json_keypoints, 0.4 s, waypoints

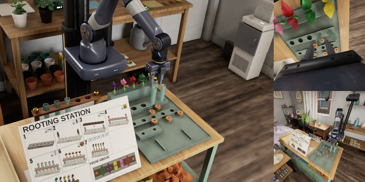R 506 120 145, 0 0 -100, -1 100 0, 39. Base. Camera 1536 -715 1019, -67 47 -58, 53 85 8
{"arm": {"points": [505.7, 119.5, 264.8, 506.0, 90.4, 144.8, 505.7, 149.3, 144.9]}, "base": [0.0, 0.0, 0.000]}

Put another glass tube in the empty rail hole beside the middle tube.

{"arm": {"points": [505.5, 116.2, 232.9, 505.6, 87.1, 112.8, 505.2, 146.0, 113.0]}}
